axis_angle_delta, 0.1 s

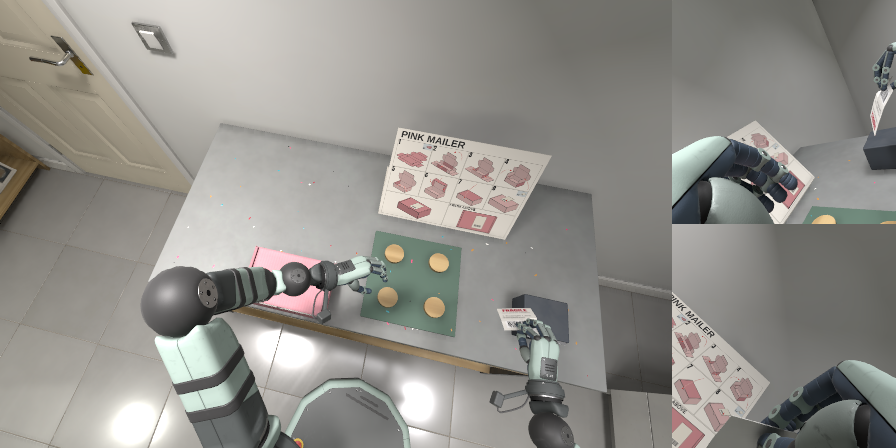R 519 -138 1052, 65 30 -70, 70 13 70, 0, tips 12 33 103, 18 41 105, 4 49 104, -11 49 102. L 456 191 1053, 12 -61 -79, -82 38 -42, 34, tips 13 -16 105, 18 -63 105, 4 -63 105, -10 -63 102. Base. Camera 260 190 1819, 34 18 -92, 47 -88 0

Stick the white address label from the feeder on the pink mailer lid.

right position: 0.1 -0.2 0.0; rotation: 0.99 0.10 0.05 0.1; thumb: 0.0 0.3 -0.1; index: 0.0 -0.3 -0.1; middle: 0.0 0.1 0.0; ring: 0.0 0.1 0.0
left position: 0.1 -0.2 0.0; rotation: 0.95 0.28 -0.11 0.1; thumb: 0.0 0.0 0.0; index: 0.0 0.0 0.0; middle: 0.0 0.0 0.0; ring: 0.0 0.0 0.0
base: -1.1 1.2 0.0
